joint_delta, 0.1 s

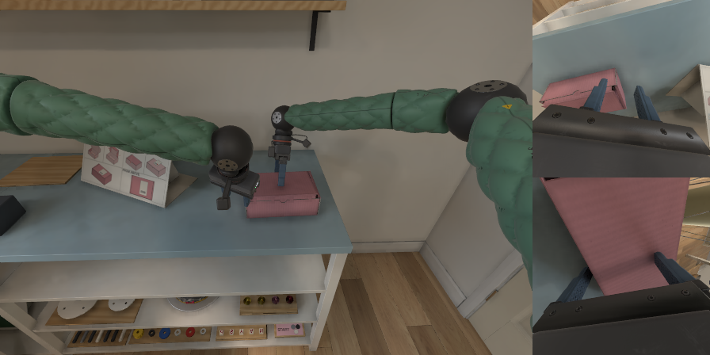R joints 99 25 -113 80 125 -86 -44, 819 -70 73, -44 9 -89, -90 -4 44, 110. L joints 109 37 -109 129 74 -78 70, 639 60 146, 38 3 -93, 38 91 18, 48. Torso joints 605. Base. Head -2 35. Camera 151 -2 561, 81 -3 -58, -3 -100 0

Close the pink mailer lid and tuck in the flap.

R496500498502495509502500 L521573467542459496425501
